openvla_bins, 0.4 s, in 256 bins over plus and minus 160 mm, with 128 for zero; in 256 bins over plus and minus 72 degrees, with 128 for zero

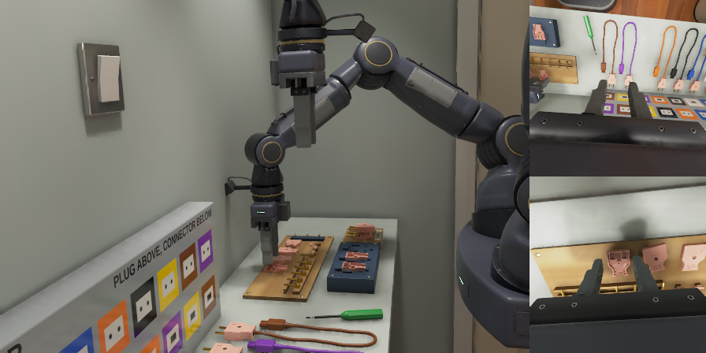R 13 165 1173, 6 98 18, 24 -19 95, 42. L 60 -56 799, 6 98 18, -25 19 -95, 30. Base. Camera 417, -5 -98 -18

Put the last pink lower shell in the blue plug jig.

128 132 129 128 128 128 98 128 128 128 128 128 128 69 128 128 128
